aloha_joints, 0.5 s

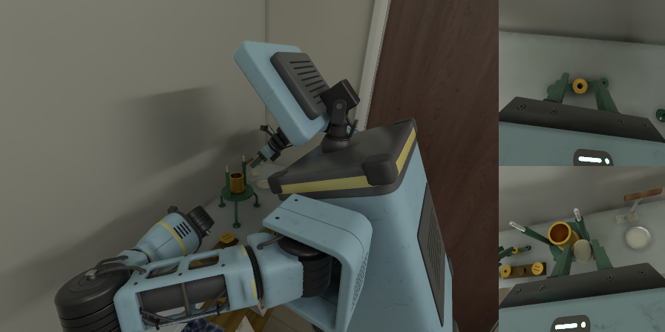R joints 128 50 -89 136 -117 82 79, 475 -158 239, 67 12 -73, 17 -98 0, 38. L joints 111 55 -105 127 -144 67 82, 520 222 66, 65 -4 -76, -7 -100 -1, 48. Torso joints 426. Base. Camera -58 530 636, 58 -70 -43, -78 -63 -3
[1.937, 0.962, -1.828, 2.213, -2.512, 1.171, 1.437, 0.44, 2.237, 0.872, -1.547, 2.376, -2.046, 1.433, 1.378, 0.34, 0.426, 0.000, 0.000, 0.000]

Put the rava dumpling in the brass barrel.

[1.936, 0.961, -1.829, 2.213, -2.513, 1.171, 1.438, 0.44, 2.267, 0.706, -1.498, 2.233, -1.972, 1.404, 1.303, 0.34, 0.426, 0.000, 0.000, 0.000]
